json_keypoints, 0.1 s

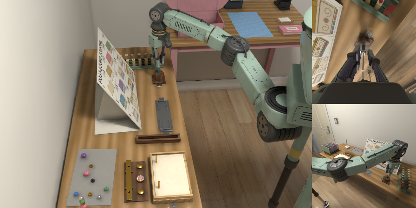R 746 -414 910, 0 0 -100, -64 -77 0, 20. Base. Camera 397 853 1760, 21 -73 -65, -96 -27 0
{"arm": {"points": [745.8, -413.9, 1030.1, 758.5, -399.0, 910.1, 733.0, -429.3, 910.2]}, "base": [0.0, 0.0, 0.000]}

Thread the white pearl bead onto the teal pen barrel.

{"arm": {"points": [745.6, -413.8, 1030.4, 761.7, -395.5, 910.4, 730.4, -432.7, 910.4]}, "base": [-0.2, -0.1, 0.000]}
